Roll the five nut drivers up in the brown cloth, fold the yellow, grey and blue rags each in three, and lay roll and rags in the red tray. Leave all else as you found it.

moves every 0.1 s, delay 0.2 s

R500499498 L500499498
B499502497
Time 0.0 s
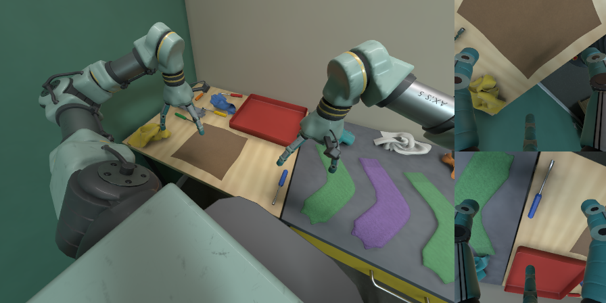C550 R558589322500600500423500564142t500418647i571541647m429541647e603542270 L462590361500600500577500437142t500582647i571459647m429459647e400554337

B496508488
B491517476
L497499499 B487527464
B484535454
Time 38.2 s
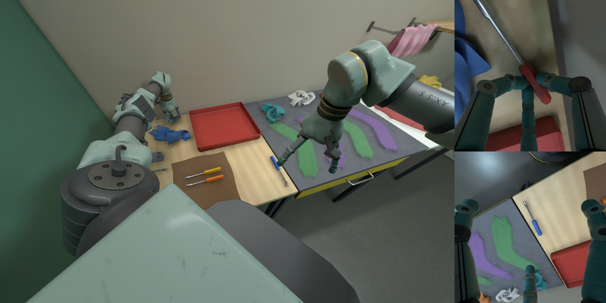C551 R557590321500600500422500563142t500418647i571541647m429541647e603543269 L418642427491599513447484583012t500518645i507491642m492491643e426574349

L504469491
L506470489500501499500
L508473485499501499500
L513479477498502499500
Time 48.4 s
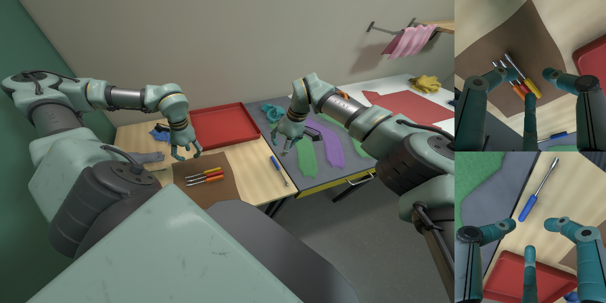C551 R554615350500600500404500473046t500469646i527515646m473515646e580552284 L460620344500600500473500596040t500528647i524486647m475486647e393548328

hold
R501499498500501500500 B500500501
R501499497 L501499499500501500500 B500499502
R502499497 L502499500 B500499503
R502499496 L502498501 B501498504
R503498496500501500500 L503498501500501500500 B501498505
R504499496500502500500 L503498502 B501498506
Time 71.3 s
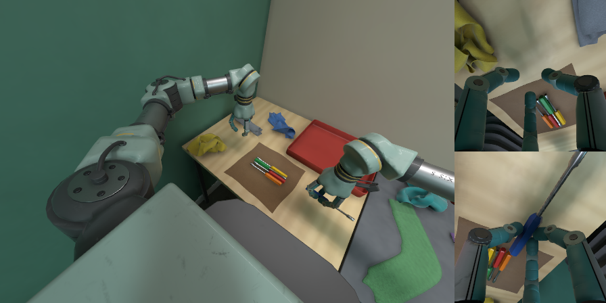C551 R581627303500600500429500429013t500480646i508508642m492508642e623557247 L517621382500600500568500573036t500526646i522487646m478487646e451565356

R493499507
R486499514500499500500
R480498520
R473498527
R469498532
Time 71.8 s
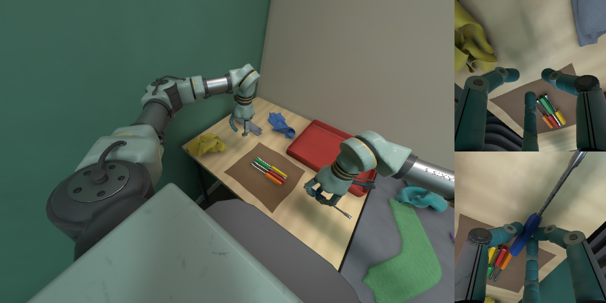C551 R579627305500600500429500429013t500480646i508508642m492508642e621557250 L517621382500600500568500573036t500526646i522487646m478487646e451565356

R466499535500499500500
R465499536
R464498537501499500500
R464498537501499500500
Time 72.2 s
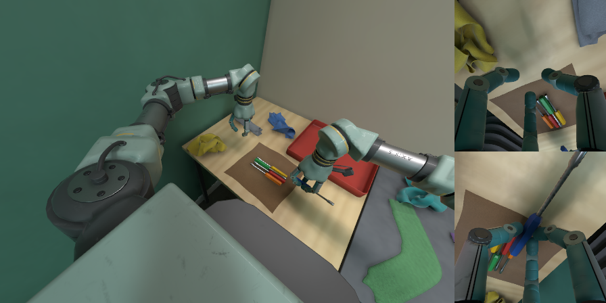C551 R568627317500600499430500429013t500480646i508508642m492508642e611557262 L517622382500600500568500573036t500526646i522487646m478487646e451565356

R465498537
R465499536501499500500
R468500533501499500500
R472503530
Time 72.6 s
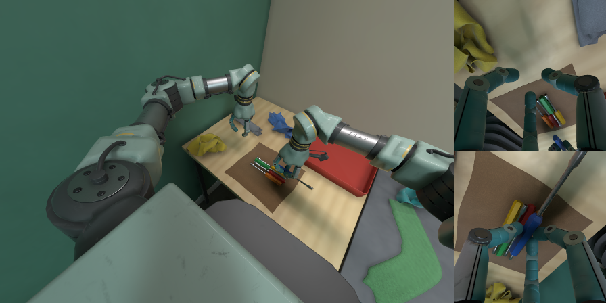C551 R556627330500600499431499428013t500480646i508508642m492508642e596557274 L518621381500600500568500573036t500526646i522487646m478487646e451565356

R478508525501499500500
R482513520
R488515513
R493514508
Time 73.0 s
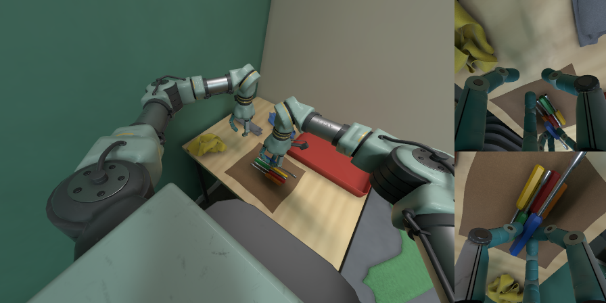C551 R545628342500600499432500427013t500480646i508508642m492508642e581559282 L518621381500600500568500573036t500526646i522487646m478487646e452565356

R497512504
R498511501
R499510499
R500509498
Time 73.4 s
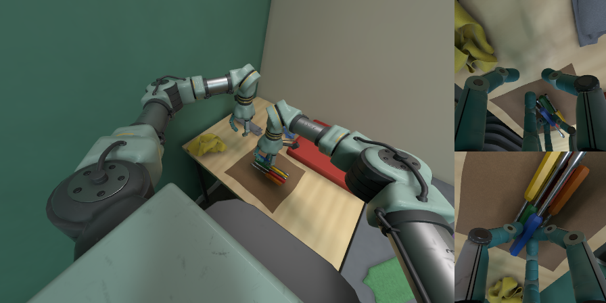C551 R542634346500600500432500427013t500480646i508508642m492508642e573562284 L518621381500600500568500573036t500526646i522487646m478487646e452565356

R500505499
hold
R500499498
hold
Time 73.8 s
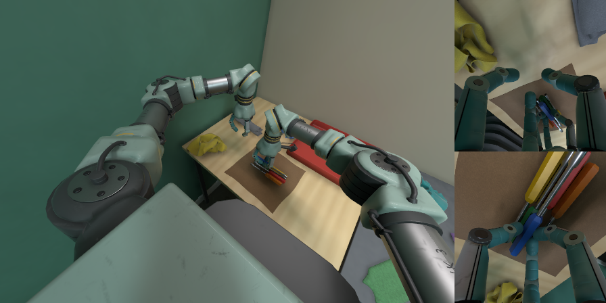C551 R541638347500600500432500427013t500480646i508508642m492508642e572565284 L518621381500600500568500573036t500526646i522487646m478487646e452565356

hold
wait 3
R500498497
hold
hold
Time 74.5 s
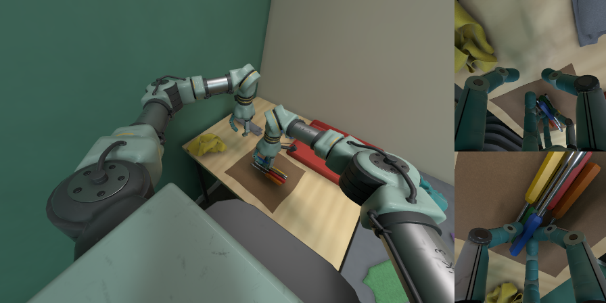C551 R541638347500600500432500427013t500480646i508508642m492508642e572565284 L518621381500600500568500573036t500526646i522487646m478487646e452565356

hold
R501500498
R501501499
R501503499
R500503499
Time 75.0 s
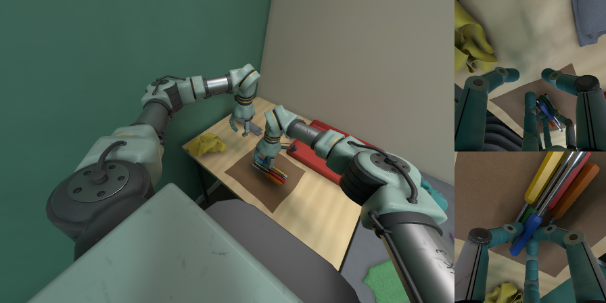C551 R541638347500600500432500427013t500480646i508508642m492508642e572565284 L518621381500600500568500573036t500526646i522487646m478487646e452565356

hold
hold
hold
hold
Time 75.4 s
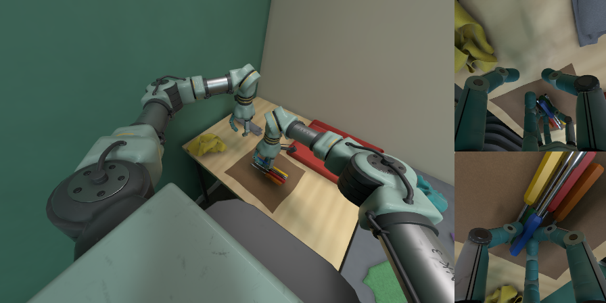C551 R542639347500600500432500427013t500480646i508508642m492508642e572566284 L518621381500600500568500573036t500526646i522487646m478487646e452565356

Rt500508496i500496499m500496499
Rt500499499i509502503m491502503
Rt500493500i515505504m485505504
Rt500492500i516506504m484506504
Rt500493501i514505503m486505503
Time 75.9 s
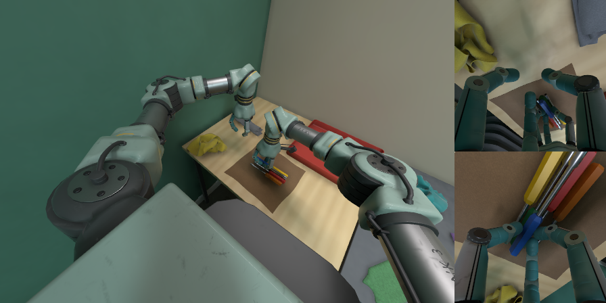C551 R542639347500600500432500427017t500479646i511509643m489509643e572566284 L518621381500600500568500573036t500526646i522487646m478487646e452565356

Rt500497500i506502501m494502501
Ri501500500m499500500
Rt500501500m501500500
hold
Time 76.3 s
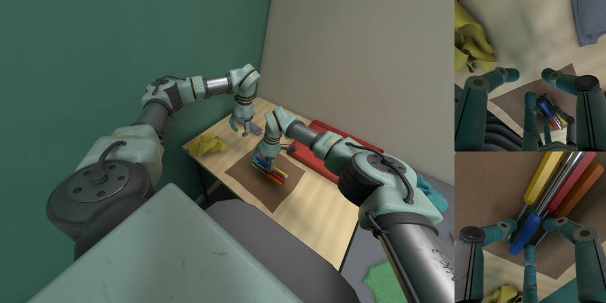C551 R542639347500600500432500427041t500472646i525514646m475514646e572566284 L518621381500600500568500573036t500526646i522487646m478487646e452565356

Ri499500500
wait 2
R501494498t500502500i498499500m502499500
R501488497t500506498i493496497m507496497 L501498498
R501481496t500502499i498499499m502499499 L501498497
R500477494t500506498i493496497m508496497 L501498495
R501476489t500500501i500500501m500500501 L500499490
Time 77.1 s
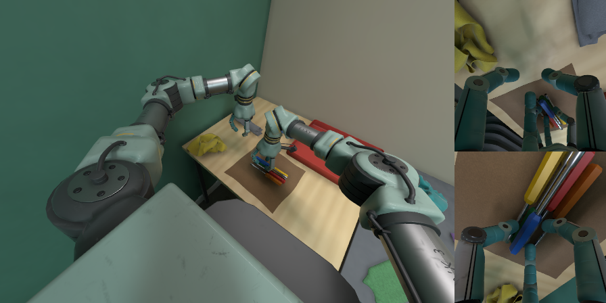C551 R542638347500600500432500427036t500474646i522513646m477513646e572565284 L518621381500600500568500573036t500526646i522487646m478487646e452565356

R502479482t500504499i495497499m505497499 L498501483
R504485471t500496501i504503502m496502502 L495503472
R505491461 L492504462
R506495453i505503502 L490505454
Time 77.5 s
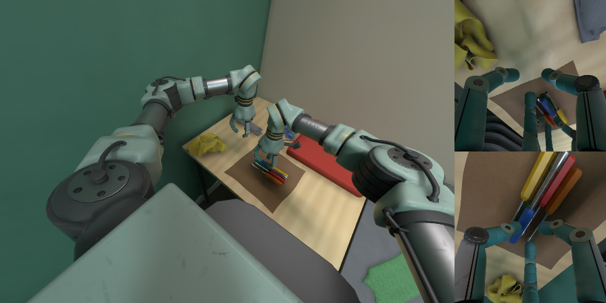C551 R542630344500600500432500426028t500478645i519511645m481511645e577560283 L518622379500600500568500573036t500526646i522487646m478487646e451565356

R506497450 L489507451e485513495
R506499451 L489509452e489514495
R504502455 L490510455e491515495
R502505462 L492511461
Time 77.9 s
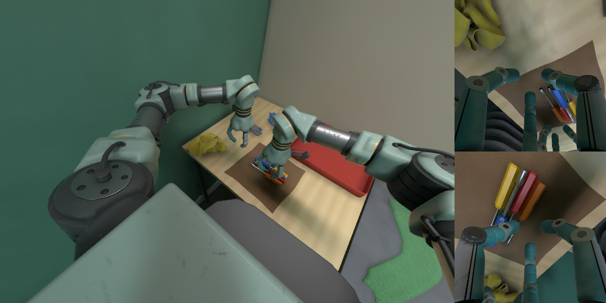C551 R544628329500600501432501427035t500474646i522513646m478513646e591558277 L515624364500600501568499573036t500526646i522487646m478487646e445568354

R500507467 L493512466
R498510472 L493514471
R497513474 L494515472
R496515476 L495517474
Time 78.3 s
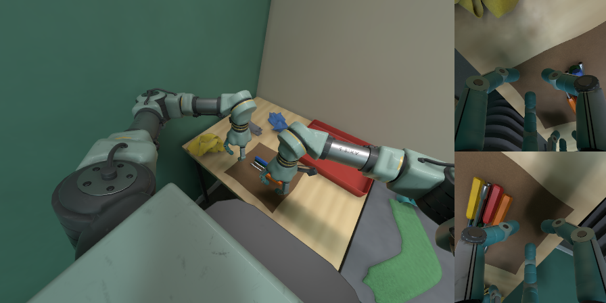C551 R545630315500600501432500427035t500474646i522513647m478513646e599560272 L512628350500600500568500573036t500526646i522487646m478487646e441573353

R496514478 L496516475
R496511483 L496513480
R497508488 L497509485
R498504493 L498505492
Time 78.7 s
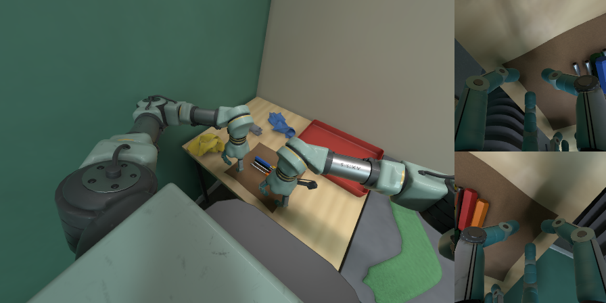C551 R544635307500600500432500427035t500474646i522513647m478513646e602564269 L510635341500600500568500573036t500526646i522487646m478487646e441577351

hold
hold
hold
hold
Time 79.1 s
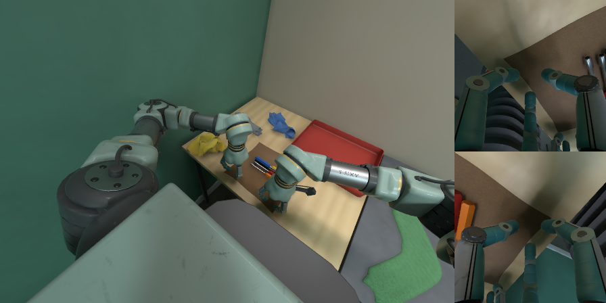C551 R543637304500600500432500427035t500474646i522513647m478513646e602566269 L509638337500600500568500573036t500526646i522487646m478487646e440579351

hold
hold
R500499499
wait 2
R500502499 L500501499
R500505499 L500504499
R499508499 L500508499
R499509500 L500509499
R499509500 L500509499
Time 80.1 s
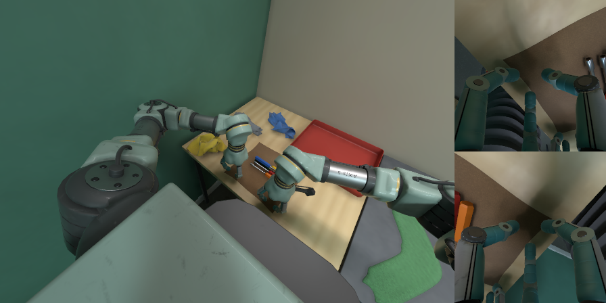C551 R543639304500600500432500427035t500474646i522513647m478513646e602567269 L509639337500600500568500573036t500526646i522487646m478487646e440580351

R499509500 L500509499
R499508499 L500508499
R499507499 L500507499
R500504499
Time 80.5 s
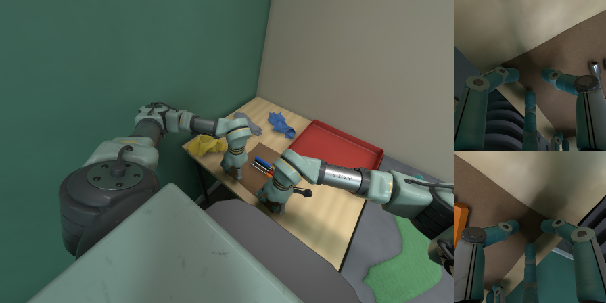C551 R543643304500600500432500427035t500474646i522513647m478513646e601569269 L509642337500600500568500573036t500526646i522487646m478487646e440582350

hold
Rt500500501
L500500499
Rm499501501
Rt500504500i497498501m502499501 Lt500497500i497502500m503502500
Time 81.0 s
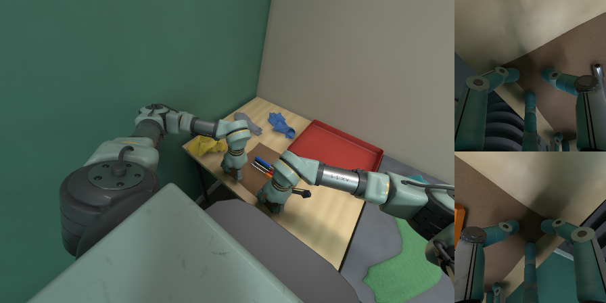C550 R540640307500600500431500427035t500474647i523513646m478513646e598567270 L506641340500600500569500573036t500526646i522487646m478487646e438579353

Rt500505500i496498500m503498500 Lt500496500m504502500
R500502499t500505500m504497500 Lt500496500
Rt500505500i496498500m504497500 Lt500496500i497502500m504502500
Rt500505500i496498500m504497500 Lt500496500i497502500m504502500
Rt500505500i496498500m504498500 Lt500496500i497502500m505502500
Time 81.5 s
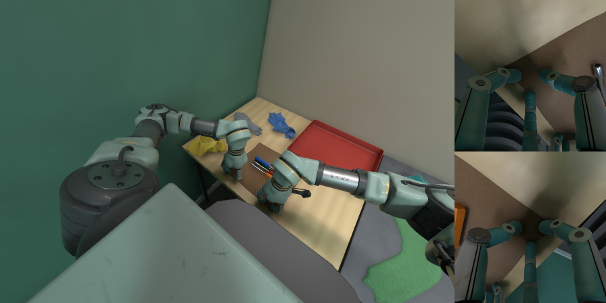C550 R540640307500600500431500427029t500479647i520511646m479512647e598567271 L507640340500600500569500573031t500523646i520489646m479488647e438579353

Rt500505500i496498500m501500500 Lt500496501i496502501m501500500
Rt500505500i496498500 Lt500496500
Rt500505500i496498500 Lt500495500i496502500
Rt500505500i496497500 Lt500495500i495503500
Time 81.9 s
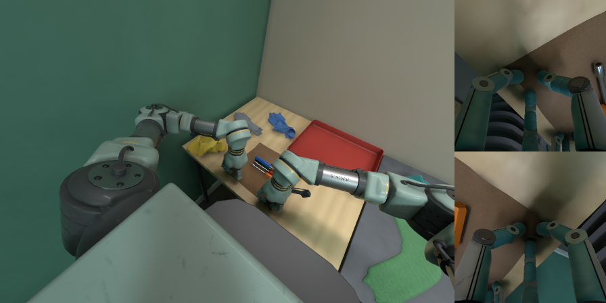C550 R539640307500600501432500427021t500484647i515509646m481510647e598567271 L507640340500600500569500572024t500518646i517491646m480489647e438579353

Rt500505500i496497500 Lt500495500
Rt500505500i496497500 Lt500495500i496502500
Rt500505500i496498500 Lt500495500i496502500
Rt500505500i496497500 Lt500495500i496502500
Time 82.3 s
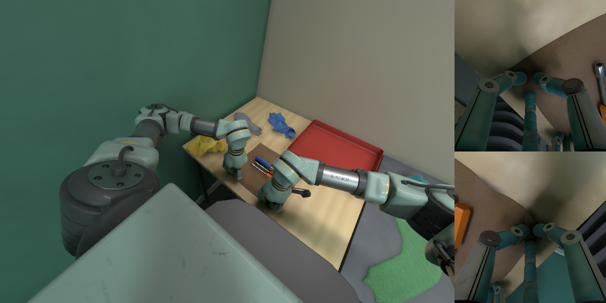C550 R540640307500600501432500427014t500490647i511506646m481511647e598567271 L507640340500600500569500573017t500512647i512493647m479488647e438579353

Rt500500499i496497500 Lt500495500i496503500
Rt500502499i498498499m502499499 Lt500495500i496503500
Rt500511494i488492492m512493494 Lt500495500i496503500
Rt500519489i480488485m521488488 Lt500494500i495503500
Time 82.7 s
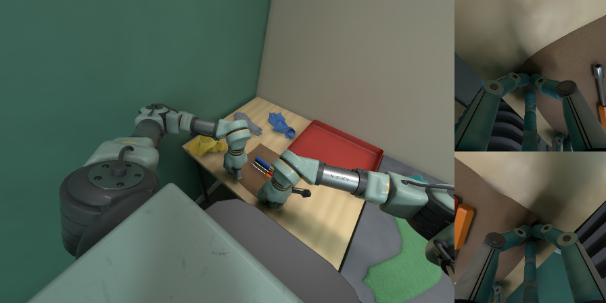C550 R540640307500600501431500427010t500492648i508506647m481511647e598567271 L507640340500600500569500573010t500507647i507495647m480488647e438579353

Rt500524485i474484479m525486484 Lt500495499i495504499
R500502497m519489487 Lt500496498i497503498m502501499
Rt500522486 Lt500488493i487509491m512507495
Lt500480488i477514483m522512489
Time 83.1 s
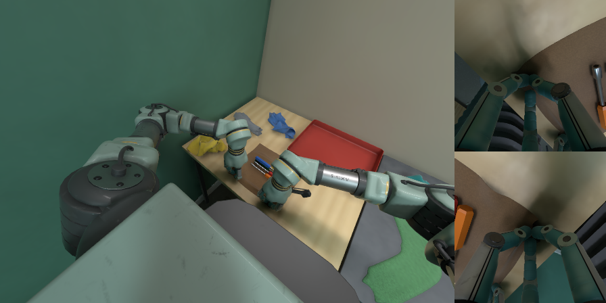C550 R540640307500600500431500427002t500494647i507507646m490506643e598567271 L507640340500600500569500573007t500504649i506495648m480489647e438579353

Rm517490488 Lt500475483i472518476m525515484
Lt500476484m519511487
Lm518510488
hold
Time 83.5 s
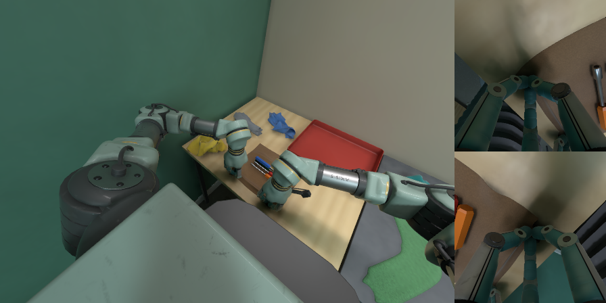C550 R540640307500600500432500427002t500494646i507507646m490506643e598567270 L507640340500600500569500573000t500503647i504494647m490495643e438579353

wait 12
R502498498 L500498499
R502494499 L500494499
R503490500 L501490500
R502488500 L501487501
R502486500 L502485501
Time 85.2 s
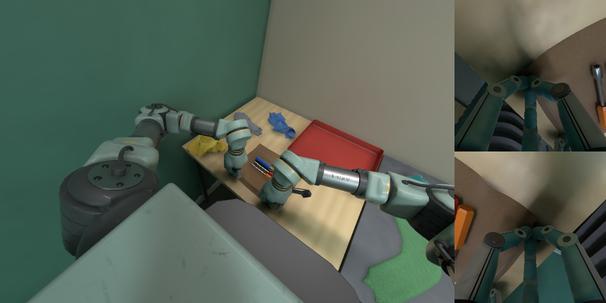C550 R540640307500600500432500427001t500494646i506508646m491505642e598567270 L507640340500600500569500572000t500502647i503493647m490495643e438579353

R501486500 L502485501
R502487500 L502487500
R502489499 L501489500
L501492500
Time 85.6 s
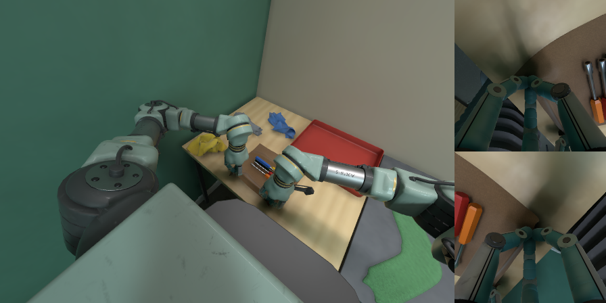C551 R543639305500600500432500427000t500495646i504508645m491504642e602567269 L510639338500600500568500573000t500502647i503493647m490495643e441580351

R500496499
hold
hold
hold
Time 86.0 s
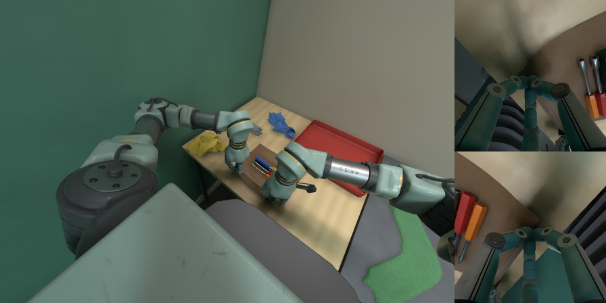C551 R544636306500600500432500427000t500495646i504508645m491504642e602565269 L510636339500600500568500573000t500502647i503493647m490495643e441578351

hold
R502495500 L501495500
R504490502 L503491502
R506485505 L505486503
R507484506 L506484504
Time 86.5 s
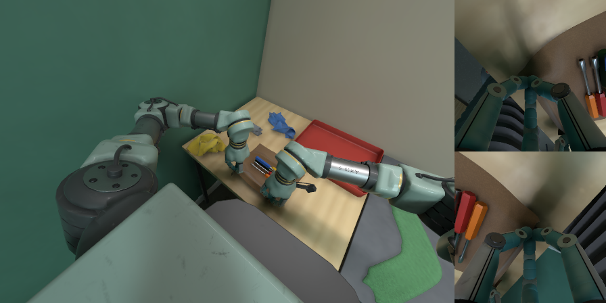C551 R544636306500600500432500427000t500495646i504508645m491504642e602565269 L510635339500600500568500573000t500502647i503493647m490495643e441578351

R508483507 L507483505
R509483508 L508483506
R509483508 L508484507
R509484509 L509485508
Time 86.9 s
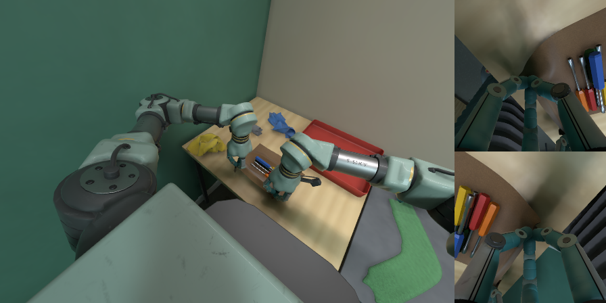C551 R546630309500600500432500427000t500495646i504508645m491503642e603561269 L512630341500600500568500573000t500502647i503493647m490495643e443576352

R511486510 L510486509
R511487511 L511487510
R513489512m516492490 L512489511
R512489512 L513490512
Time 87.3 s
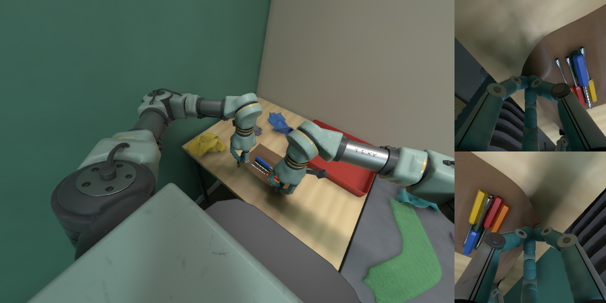C551 R550625313500600500432500427000t500495646i504508645m492503642e604557269 L516625344500600500568500573000t500502647i503493647m490495643e446573354

R513490512 L512490512
R513490512 L513490512
R513491512 L513491512
R513492512 L513491512
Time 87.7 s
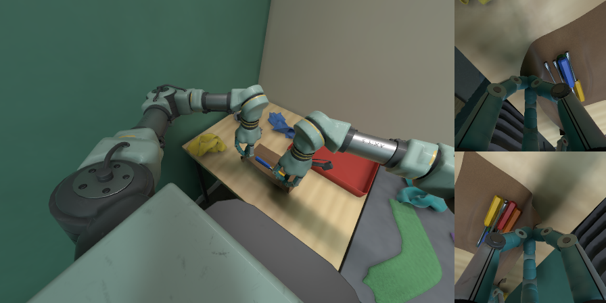C551 R554622318500600500432500427000t500495646i504508645m492503642e604554269 L520622349500600500568500573000t500502647i503493647m490495643e450570355

R513492512 L513492512
R513492512 L513492512
R511493510 L511493511
R509494508 L508494508
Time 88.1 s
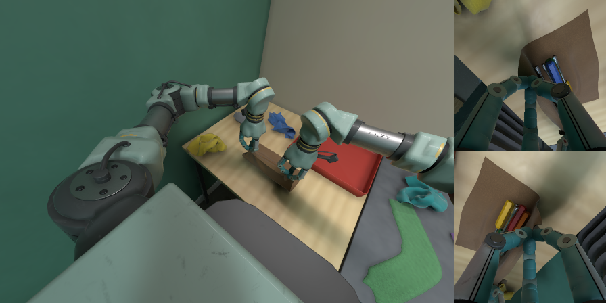C551 R559619323500600500432500427000t500495646i504508645m492503642e604551269 L525620354500600500568500573000t500502647i503493647m490495643e454568356

R505496504 L505496504
hold
hold
hold
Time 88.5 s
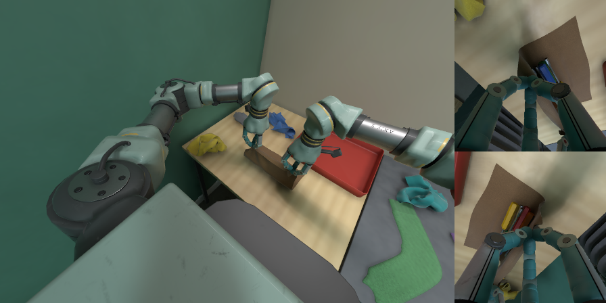C551 R562618326500600500432500427000t500495646i504508645m492503642e603550269 L528618357500600500568500573000t500502647i503493647m490495643e457566356

R497501495 L497500495
R494503491 L493502492
R489507486 L488506486
R485509482 L484508482
R482511479 L482511479
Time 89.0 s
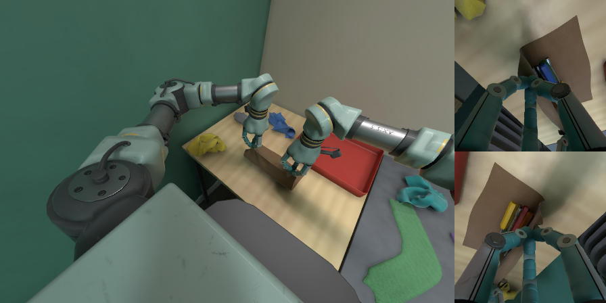C551 R561619325500600500432500427000t500495646i504508645m492503642e603550269 L527619356500600500568500573000t500502647i503493647m490495643e457567356

R481513478e500517499 L481513479
R482515479 L482515480e486514495
R483517480 L483516481
R484520481 L484519481
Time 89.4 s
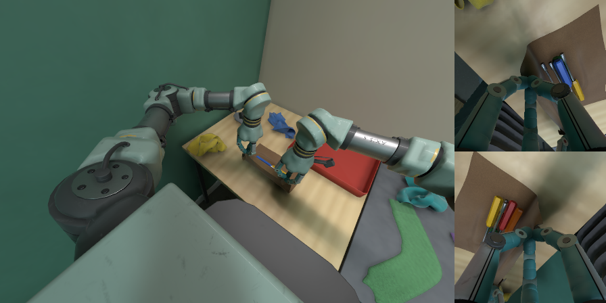C551 R555623318500600500432500426000t500495646i504508645m492503642e604554269 L521623350500600500568500573000t500502647i503493647m490495643e451570355

R485520482 L485519482
R486521484 L486521483
R486523484 L487523484
R488524486 L488524486
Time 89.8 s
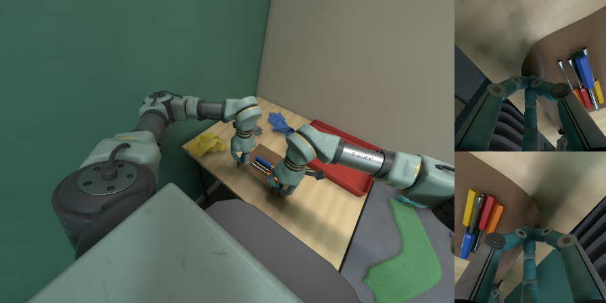C551 R549630312500600500432500427000t500495646i504508645m492503642e603561269 L515629344500600500568500573000t500502647i503493647m490495643e445575353

R490523487 L489523488
R493519490 L492519490
R494513493 L494513493
R497507496 L497506496
